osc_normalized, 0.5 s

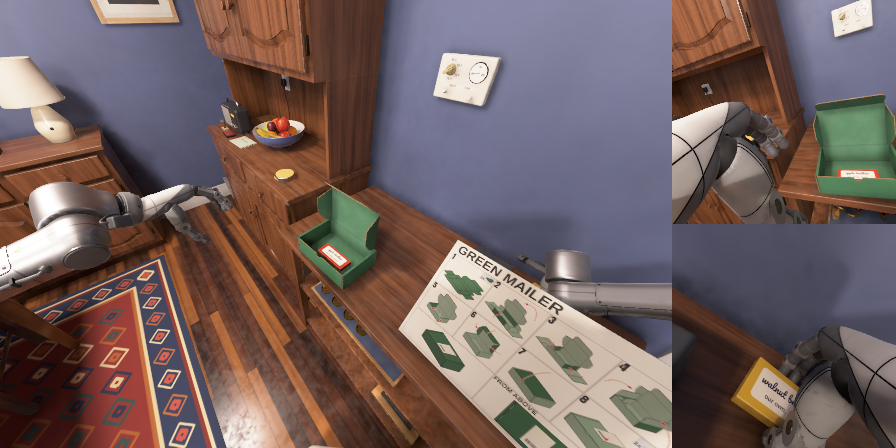R 592 -608 817, -8 -5 -100, 53 -85 0, 62, tips 12 12 134, 25 91 136, 7 89 136, -12 89 131. L 559 311 1103, 22 -46 -86, -92 21 -34, 75, tips 11 -5 134, 25 -97 135, 6 -96 136, -11 -97 131. Base. Camera 153 -8 1467, 75 6 -66, 7 -100 -1

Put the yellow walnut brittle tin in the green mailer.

[0.000, 0.000, 0.000, 0.000, 0.000, 0.000, 0.26, 0.004, 0.098, -0.016, -0.007, -0.062, -0.013, 0.000, -0.031, -0.010, 0.000, -0.014, 0.001, 0.000, 0.000, 0.000, 0.000, 0.000, 0.000, -0.45, 0.000, 0.000, 0.000, 0.000, 0.000, 0.000, 0.000, 0.000, 0.000, 0.000, 0.000, 0.000, 0.000, 0.000, 0.000]
